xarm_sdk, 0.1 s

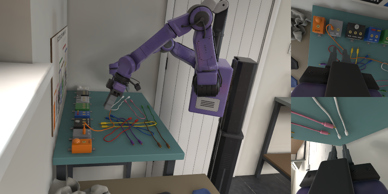R 548 -159 902, -15 -68 -72, 98 -21 0, 21. L 478 362 968, 35 16 -92, 42 -91 0, 20. Base. Camera 138 1305 1349, 17 -94 -31, -97 -22 11
right.set_servo_cartesian([547.8, -159.1, 902.1, -179.7, 44.0, 78.4])
right.set_gripper_position(190)
left.set_servo_cartesian([478.1, 361.8, 967.8, 179.9, -22.6, 24.9])
left.set_gripper_position(184)
base.move(0.0, 0.0, 0.0)

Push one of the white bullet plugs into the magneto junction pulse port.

right.set_servo_cartesian([548.1, -162.2, 877.2, -179.7, 44.9, 80.8])
left.set_servo_cartesian([469.9, 337.0, 991.1, 179.1, -14.9, 19.2])
